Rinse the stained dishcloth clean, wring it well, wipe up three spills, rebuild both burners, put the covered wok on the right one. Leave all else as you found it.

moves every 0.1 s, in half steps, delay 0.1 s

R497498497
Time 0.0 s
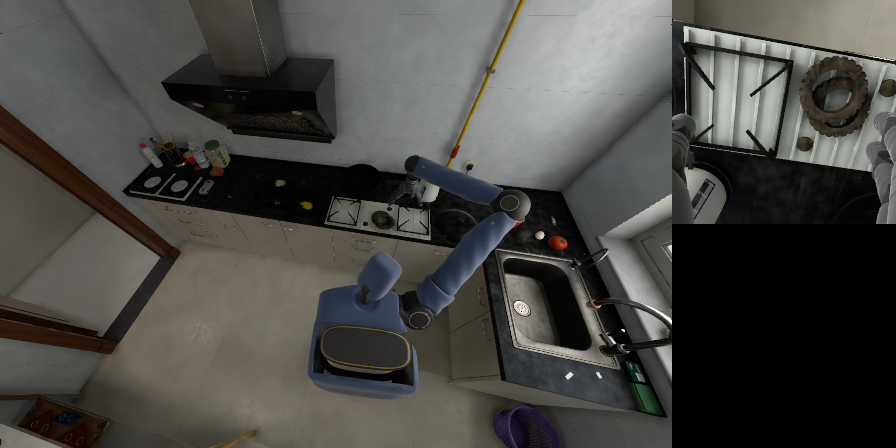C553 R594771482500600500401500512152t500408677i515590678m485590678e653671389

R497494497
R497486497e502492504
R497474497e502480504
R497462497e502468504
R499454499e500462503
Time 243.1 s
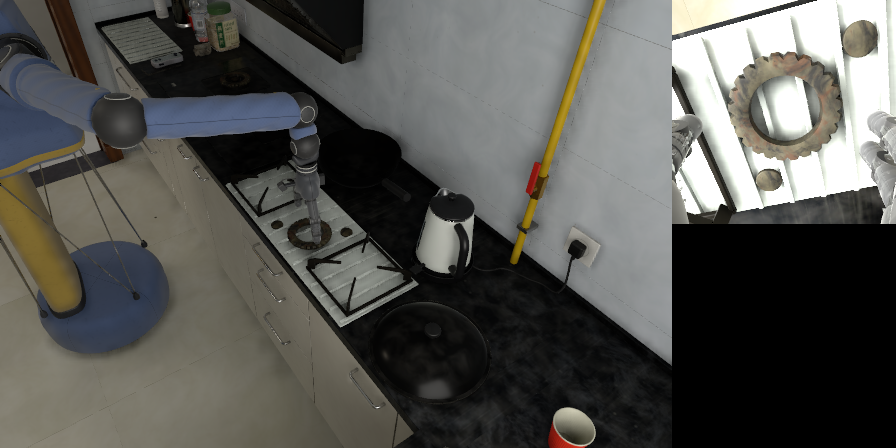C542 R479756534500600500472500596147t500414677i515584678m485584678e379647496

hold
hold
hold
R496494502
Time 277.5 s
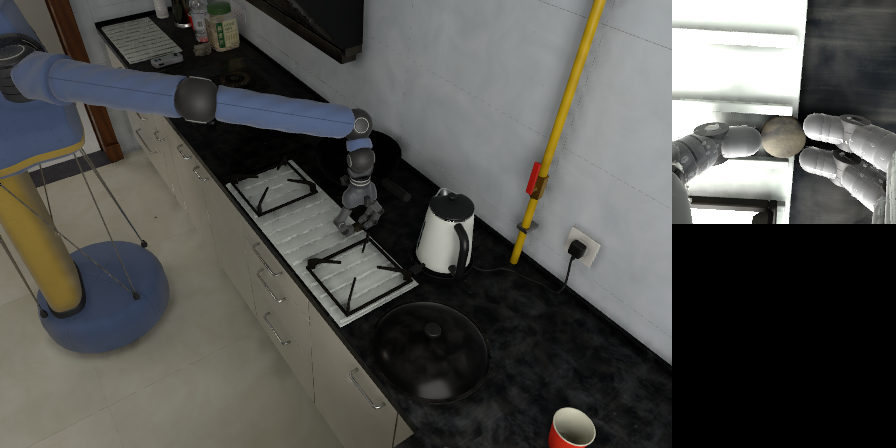C542 R516776544499600499584501555030t500471658i515524660m485523660e409663548

Rt500504500i500499500m500495500
Rt500499500i500501500m500495500
Rt500503499i500498499m500498499
Ri500497499
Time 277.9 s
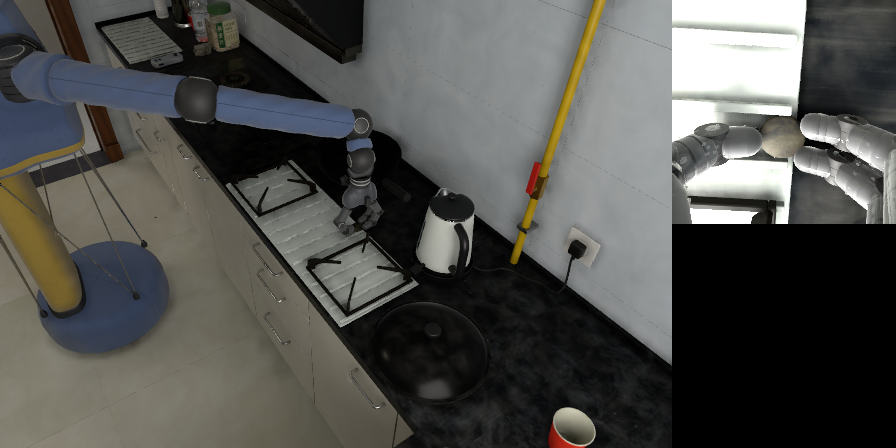C542 R516776544499600499584501555028t500470658i515522660m485519661e409663548

Rt500505500i500496499m500499499
hold
Rm500498499
hold
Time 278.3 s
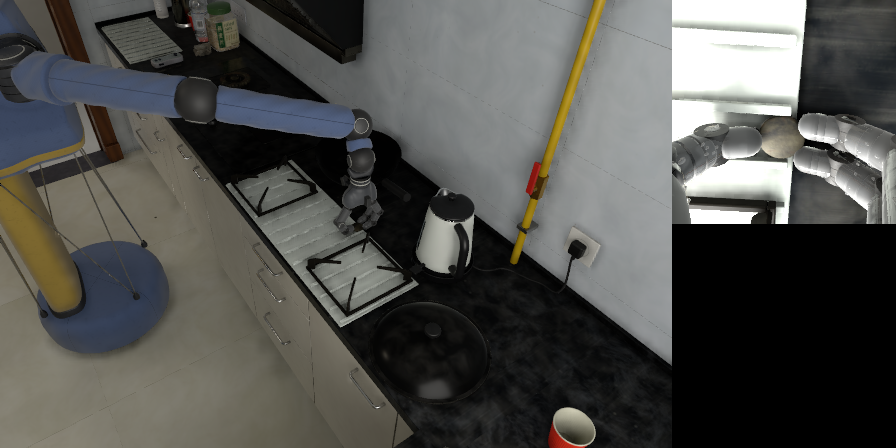C542 R516776544499600500584501555027t500471658i515521660m485519660e408663547

hold
R496488504
R496474502
R490454498
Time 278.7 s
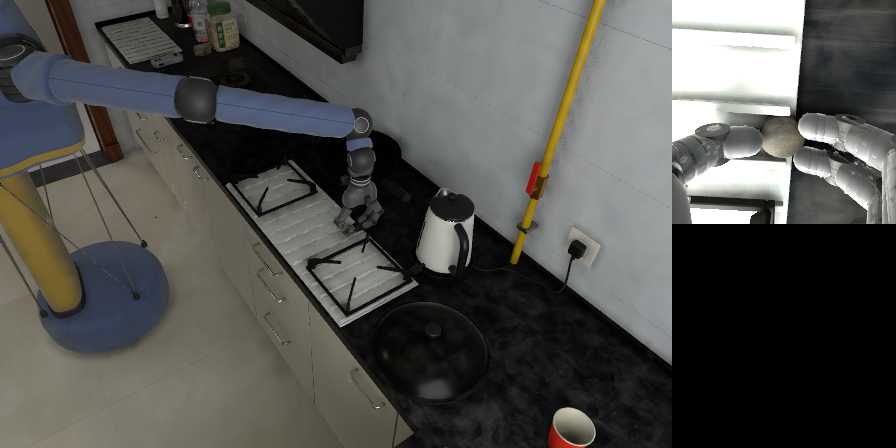C542 R516775545499600500584501555026t500472658i515521660m485519660e408663547

R480438494
R462432506500496500500
R444436522500492500500e474454442
R430454546500488500500e468462434
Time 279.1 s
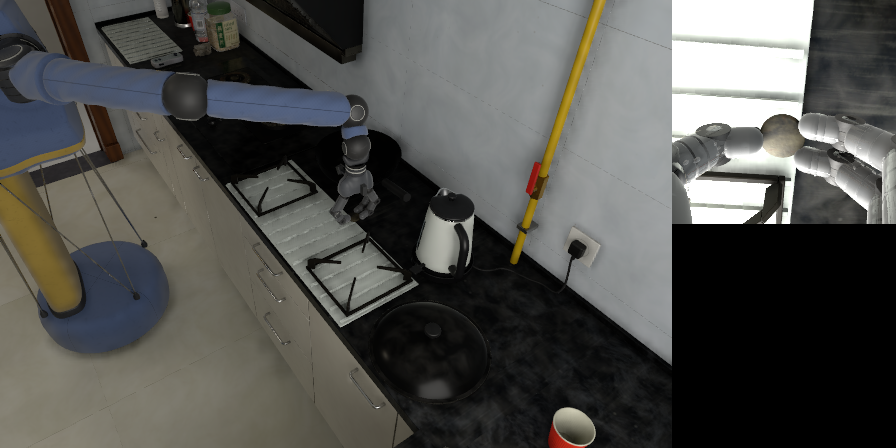C542 R512764545500600500583500556026t500472659i515521660m485519660e405654538

R420470566500484502500e472476446
R418482576500482502500e476488456
R418482576500482502500e480488466
R416480576500482502500
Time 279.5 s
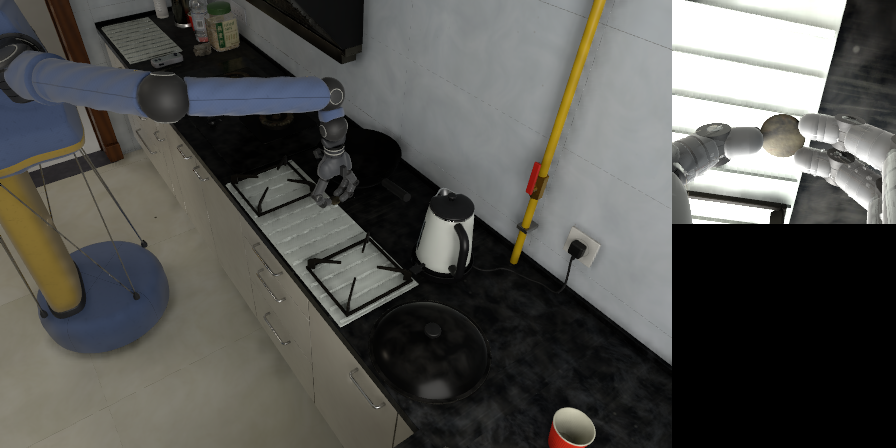C542 R496758558500600499576500565026t500472659i515521660m485519660e397647522

R416480578500482502500
R418482578500482504500
R418484578500482504500
R422486582500480502500e500492502
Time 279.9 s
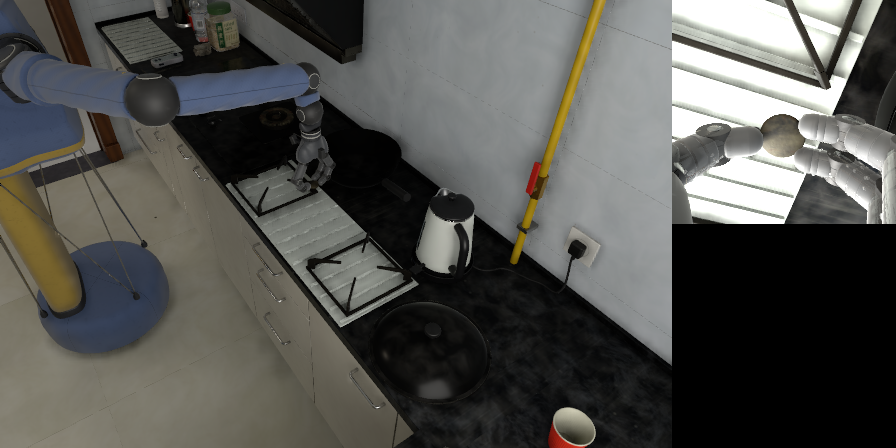C542 R479755574500600498567502575026t500472659i515521660m485519660e392645515

R424488584500480502500e506490512
R426490586500482504500e510486520
R430492588500482504500e514472532
R434492592500482502500e518468542
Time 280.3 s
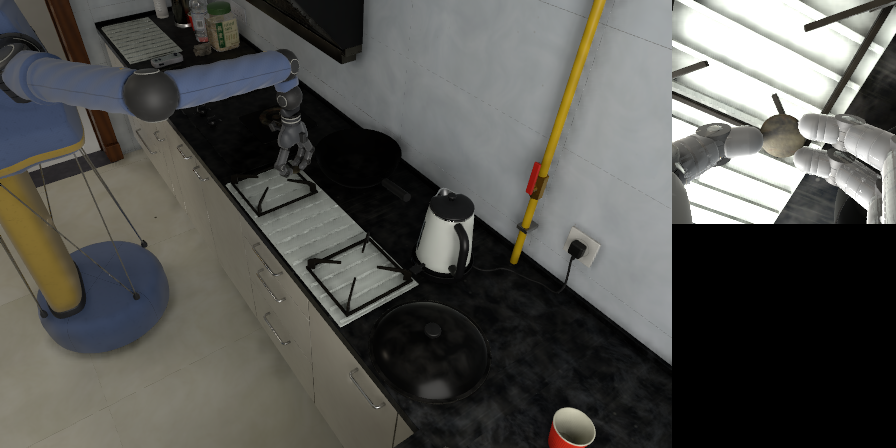C542 R463753591500600497556502583026t500472659i515521660m485519660e392642515

R434494594500482502500e520480542
R436496592500482502500e522492544
R438498594500482502500e526492554
R446500596500482502500e528492560
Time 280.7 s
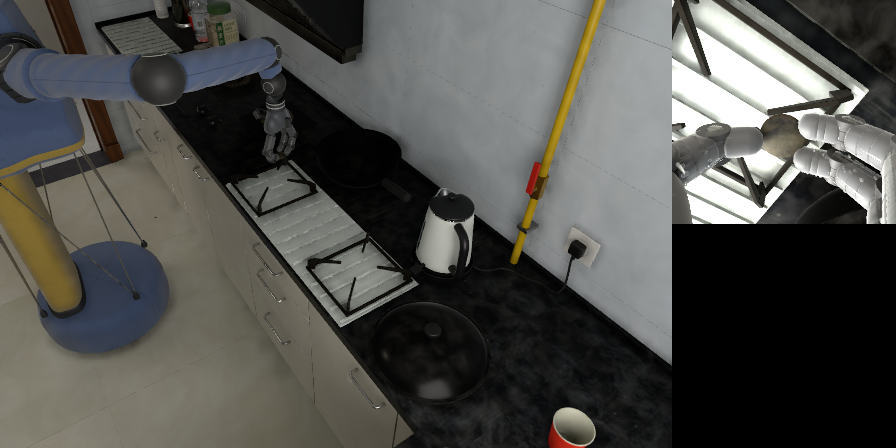C542 R450752611500600496544503590026t500472659i515521660m485519660e395636524

R452500602500480502500e530490568
R460502604500482502500e532494578
R468502606500482502500e532496584
R478504608500482500500e530496590
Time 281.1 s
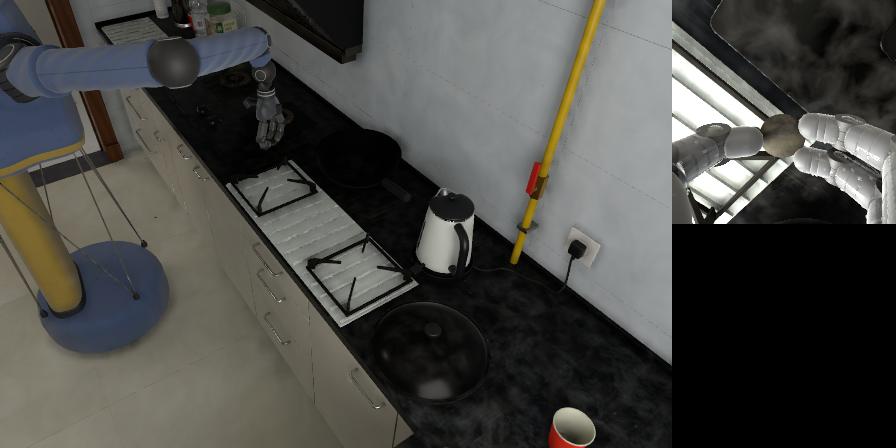C542 R441753632500600495531504595026t500472659i515521660m485519660e402633539

R486504608500482500500e528498596
R492506610500482500500e526502600
R496506610500482500500e524506606
R498508610500482500500e520508606
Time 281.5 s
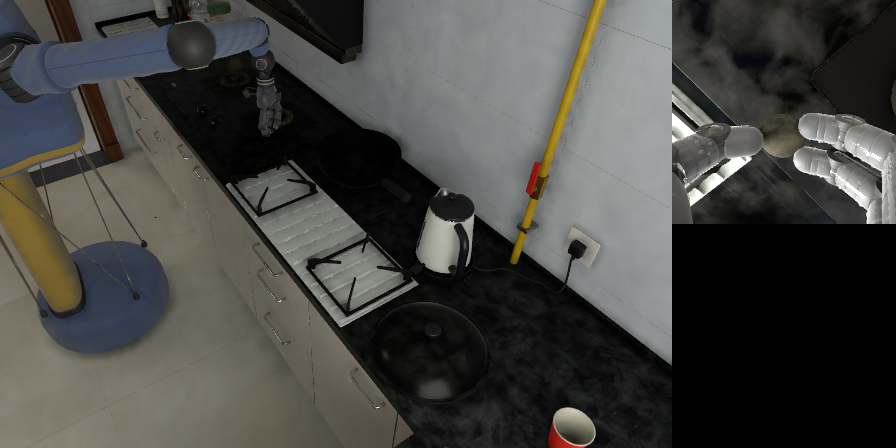C542 R439755655500600495518505598026t500472659i515521660m485519660e408632560

R498508610500482500500e516510608
R498506608502482500500e510508604
R498506608502482500500e506508606
R498506608500482500500e502510610
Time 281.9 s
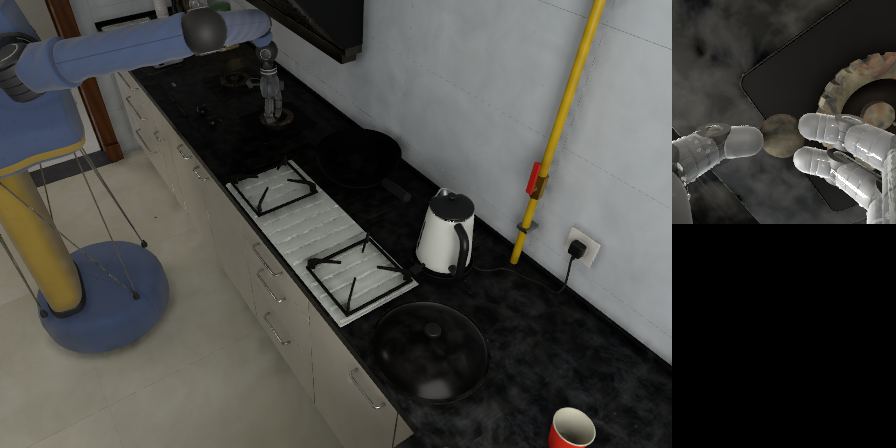C542 R439757679499600494505506600026t500472659i515521660m485519660e411632583

R498506606500482498500t500504498m500499500e498512608
R498506586500486498500
R498504562500490498500
R498498534502494500500
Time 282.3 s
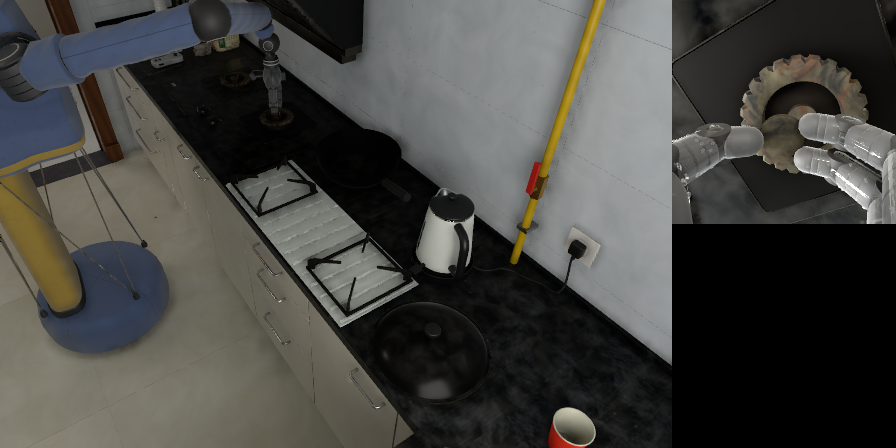C542 R439759699500600493494507600026t500472658i515521660m485520660e410634604

hold
hold
hold
R496514504
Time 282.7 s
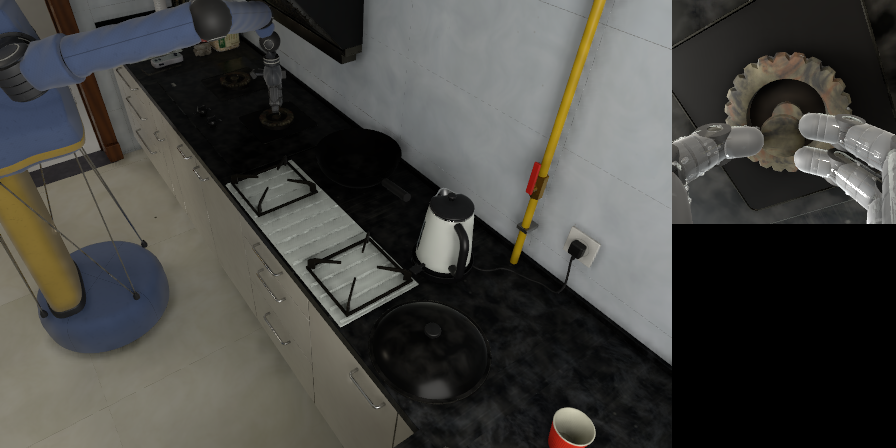C542 R439759701500600494492506599026t500472658i515521660m485520660e410634608

R496530506
R498534504
R498526502
R498520500500500498500
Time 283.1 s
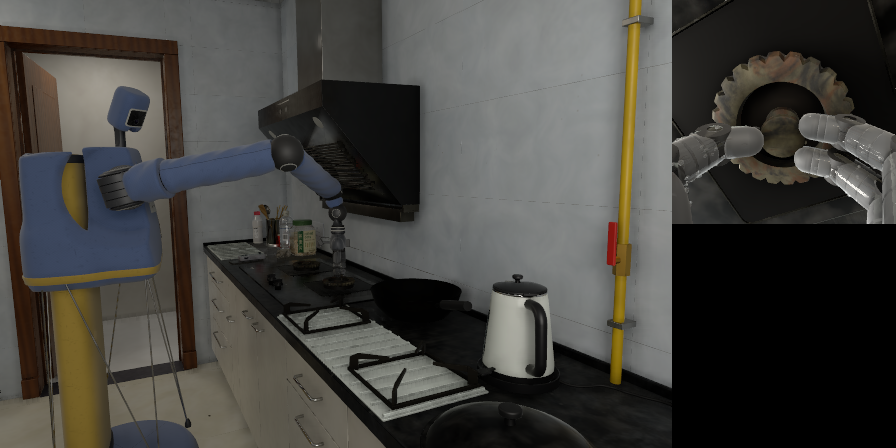C507 R504614720499600494508506600026t500472658i515521660m485520660e461486633

R496514501
R496508501
hold
hold
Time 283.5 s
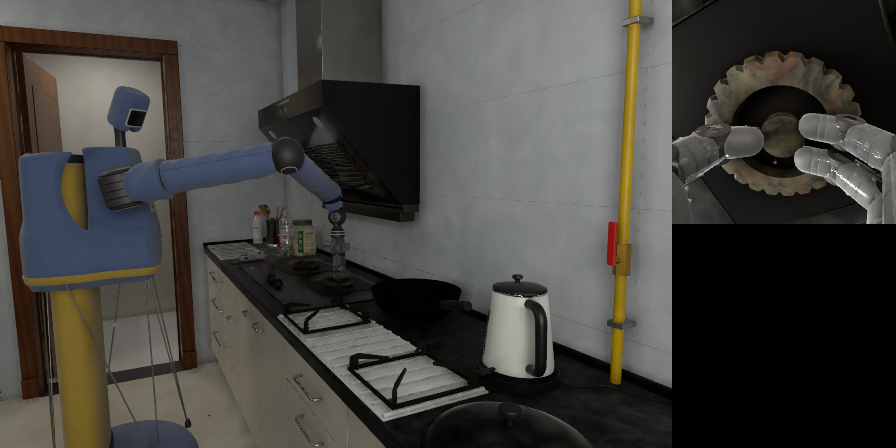C507 R503617720500600494508506600026t500472658i515521660m485520660e461489633

hold
Rt500502499i500499499m500499500
R498494502t500501500i500499500m500499500
Rt500498500i500501500m500502500
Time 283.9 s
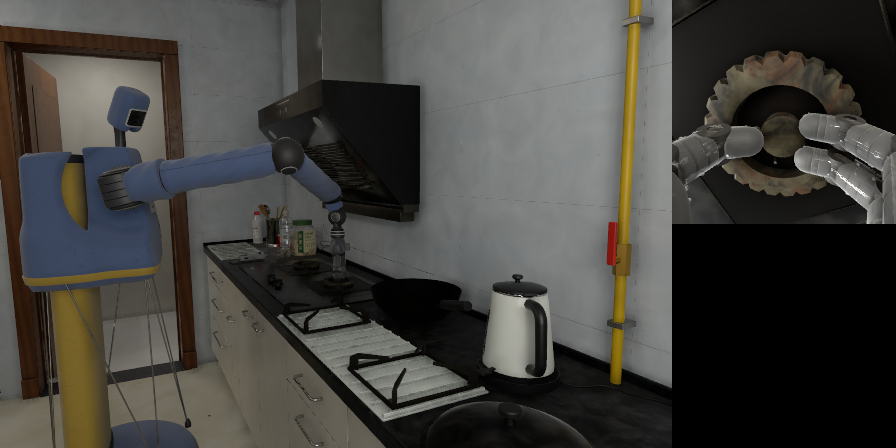C507 R503617720500600494508506600026t500472658i515521660m485520661e461489633

R498492500t500497500i500503500m500503500
Rt500496500i500504500m500505500e499496508
Rt500499500
Ri500502500
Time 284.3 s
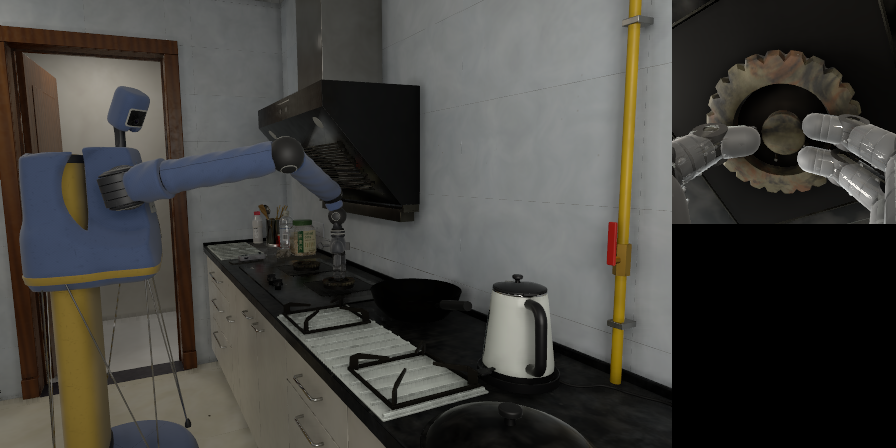C507 R504616720500600494508506600033t500469659i515524660m485523661e461488633

Rt500501500i500502500m500503500
R498492502t500499500i500504500m500505500
R496474501t500496500i500507500m500508500
R496452501m500506499
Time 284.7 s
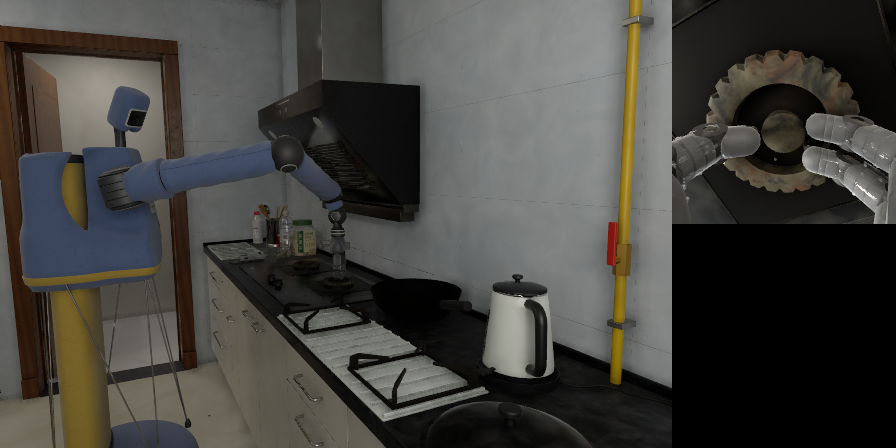C507 R504616720500600494508506600036t500469658i515528660m485528661e461487634

R496442501
R496450501
R498470502m500501500
R498488502
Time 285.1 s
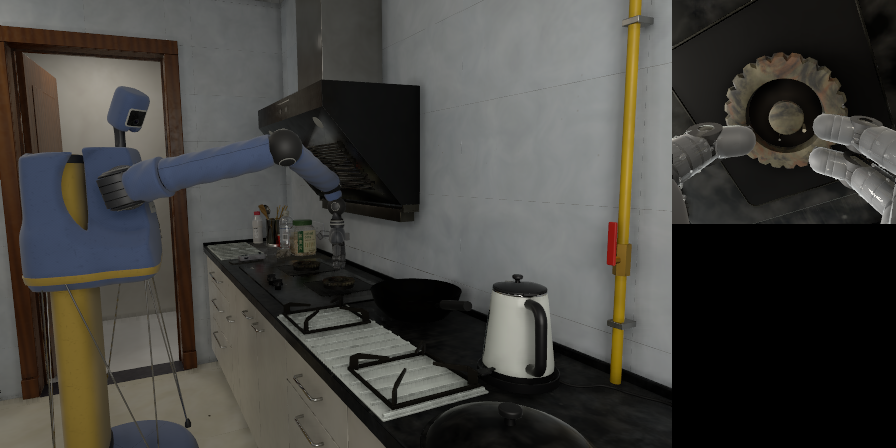C507 R503605720500600495508505600044t500466658i515532660m485532660e460482632

hold
hold
Ri500501500
Rt500494507i500507506m500507507
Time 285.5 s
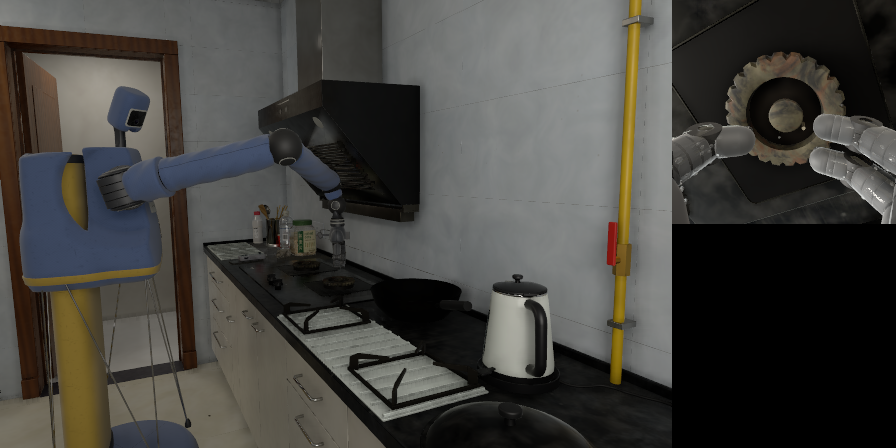C507 R503605720500600494508506600045t500465658i515532660m485533660e459481632

Rt500476518i500525516m500525517
Rt500456519i500544518m500544518
Rt500457511i500548510m500547510
Rt500467501
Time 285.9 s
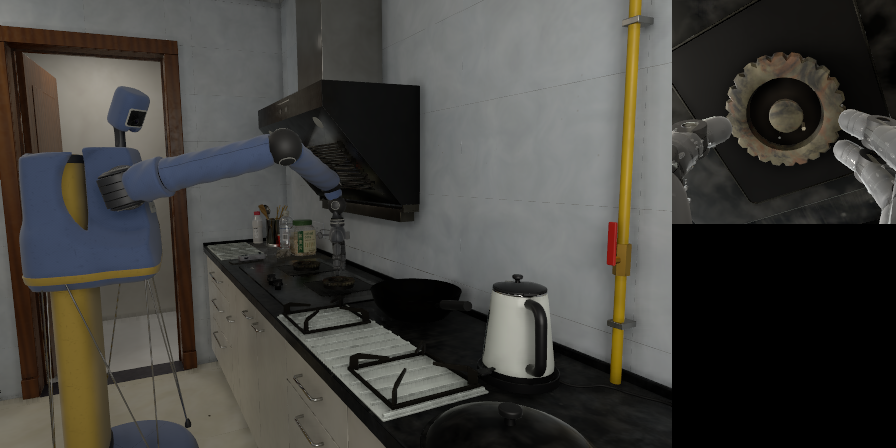C507 R503605720500600494508506600113t500432679i515568679m485568679e459481632

Ri500515498m500515498
Rt500493498i500504499m500504499
hold
R498496498500498500500t500503499i500496500m500496500
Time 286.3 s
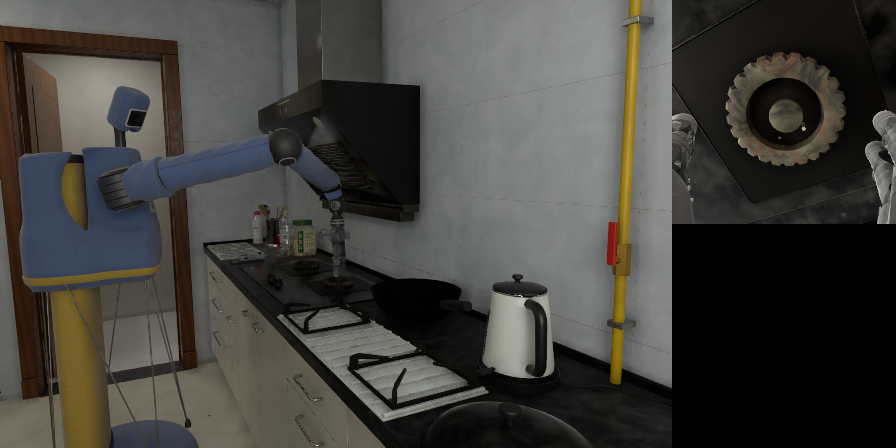C507 R503605720500600494508506600152t500409677i515590678m485590678e459481632

R496494476500492500500t500511500i500488500m500488500
R496492450502482500500t500511500i500488500m500488500
R494490424502472500500t500510500i500489500m500489500e492486426
R493488408502466498500t500508500i500489500m500489500e486480413
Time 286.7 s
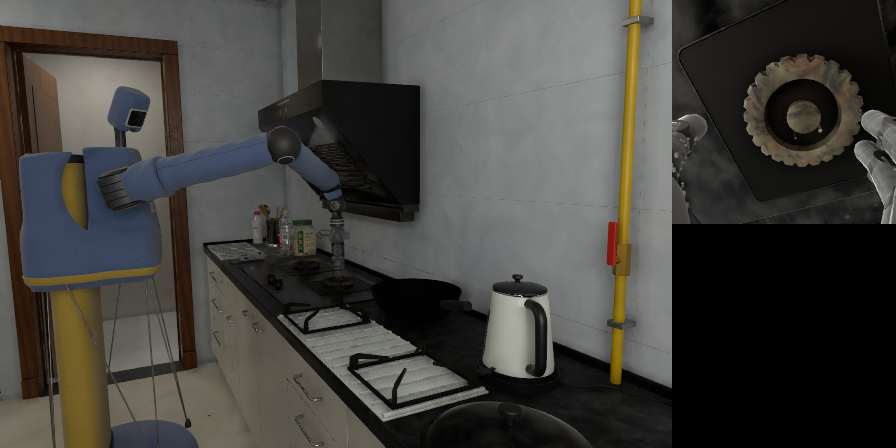C507 R503604713500600495499505600136t500419677i515578678m485578678e459480626

R493486404504464497500t500506500i500489500m500489500e482482404
R492488402504462499500t500506500i500489500m500489500e480490400
R494486402502462500500t500506500i500489500m500489500e477490405
R492488400502464500500t500507499i500489500m500489500e472494403
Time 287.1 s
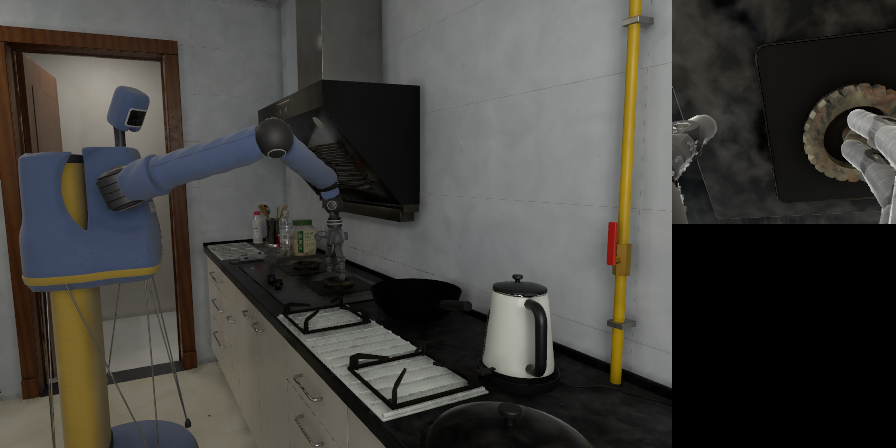C507 R502602692503600498472503596115t500428677i515565678m485565678e455476606

R492486402504464497500t500508499i500489500m500489500e469494406
R492488402502464498500t500509500i500488500m500489500e464494404
R492486402502462498500t500509500i500488500m500489500e463498409
R492488402502462500500t500509500i500488500m500488500e462520401
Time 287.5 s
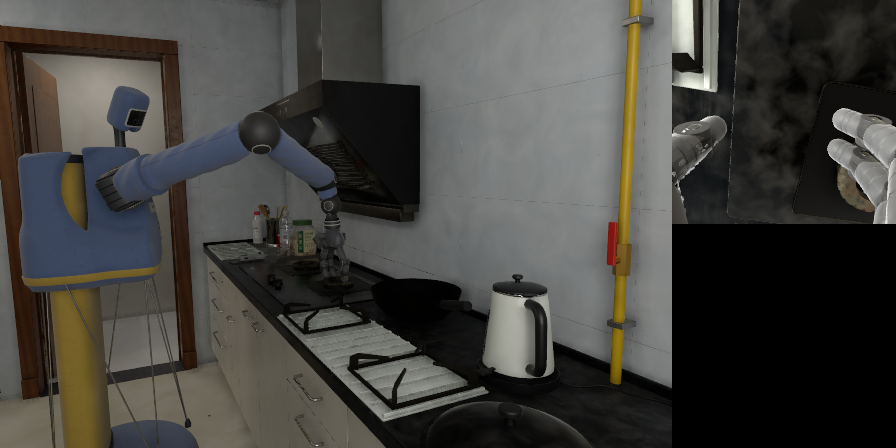C507 R501600671505600501447501585091t500438677i515551678m485551678e448473584

R494488402502464500500t500509500i500488500m500488500e459536397
R494490402502464500500t500509500i500488500m500488500e454530402
R494488402502464498500t500511500i500488500m500488500e452516415
R494486402502462498500t500512500i500488500m500487500e448512417
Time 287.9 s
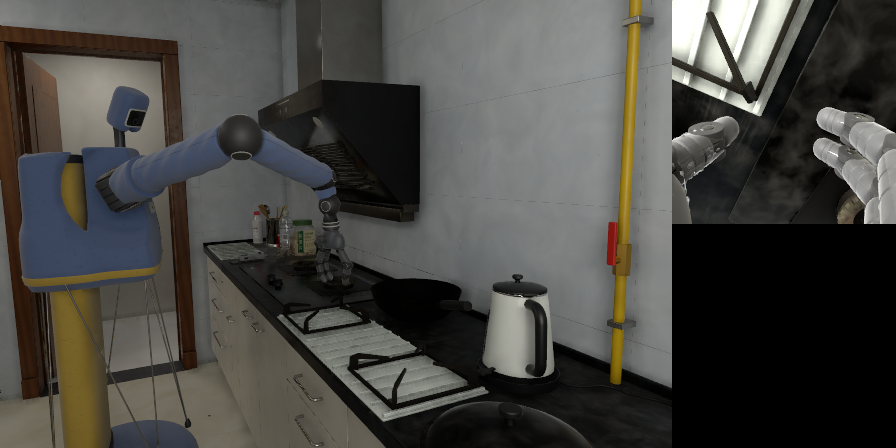C507 R500598650505600505426500567066t500449677i515537678m485537678e438477563

R492486402502462500500t500512500i500494500m500494500e447514421
R493488406502464500500t500512500i500495500m500495500e450516431
R494490424502472498500t500512500e459514446
R495492444500478498500t500503499i500496499m500496499
